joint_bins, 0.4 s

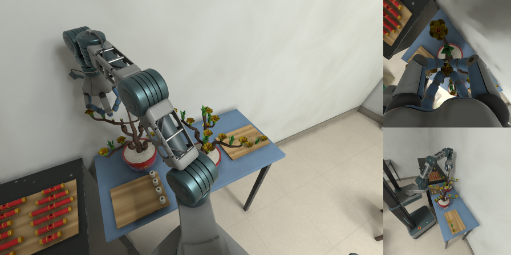R joints 35 -38 31 55 -3 95 113, 642 -72 329, 0 0 -100, -29 -96 1, 26, tips 0 -23 157, 22 0 157, 0 22 157, -22 0 157. Torso joints 594. Base. Head -45 44. Camera -1 106 790, 51 -51 -69, -71 -71 0

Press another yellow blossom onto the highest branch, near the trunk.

131 125 128 132 124 124 132 18 128 128 128 128 128 128 128 128 128 128 128 128 128 128 128 128 128 128
